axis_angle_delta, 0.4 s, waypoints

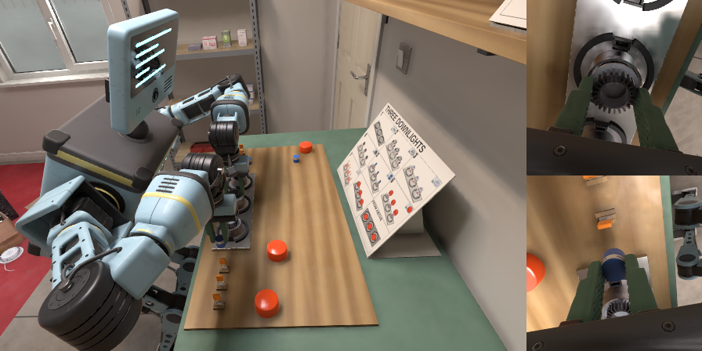R 386 -219 105, 0 0 -100, -100 0 0, 22. L 398 -2 81, -1 0 -100, -100 -1 1, 41. Base. Camera 552 -724 643, -6 82 -57, 100 2 -8

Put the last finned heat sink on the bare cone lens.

right position: 0.0 0.0 0.0; rotation: 0.02 -0.14 0.99 0.8; gripper: 0.0
left position: 0.0 0.0 -1.1; rotation: 0.14 0.50 -0.86 0.7; gripper: 3.1
base: 0.0 0.0 0.0
